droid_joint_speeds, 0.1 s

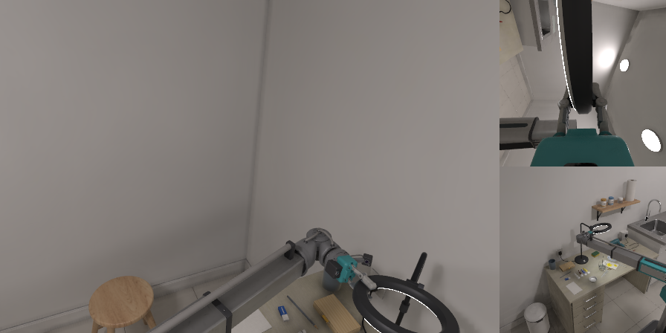R joints 72 203 229 -96 -109 -13, 133 -864 1234, -99 2 11, 10 -19 98, 21. Torso joints 714. Camera -257 -320 1860, 77 -42 -48, -44 -89 7

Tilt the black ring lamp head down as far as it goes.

[0.00, 0.000, 0.000, 0.00, 0.00, 0.00, 0.54, 0.000]
